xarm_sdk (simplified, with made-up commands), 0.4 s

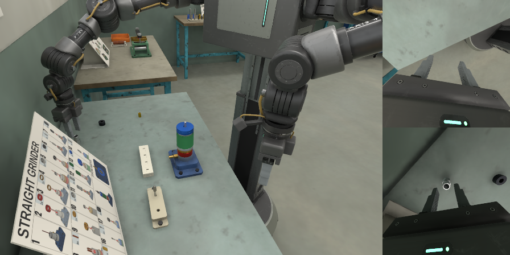R 624 -402 63, 0 0 -100, -84 -54 0, 38. L 419 302 181, 0 0 -100, -94 -35 0, 62. Base. Camera 879 464 607, -61 -56 -55, -69 73 2
right.set_servo_cartesian([624.1, -401.9, 62.6, 179.8, -0.1, -57.3])
right.set_gripper_position(293)
left.set_servo_cartesian([419.4, 301.9, 180.7, -179.9, 0.1, -69.7])
left.set_gripper_position(476)
base.move(0.0, 0.0, 0.0)

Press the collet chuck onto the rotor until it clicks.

right.set_servo_cartesian([623.3, -402.5, 25.8, 180.2, 0.0, -56.9])
left.set_servo_cartesian([419.3, 302.1, 180.7, -179.9, 0.1, -69.7])
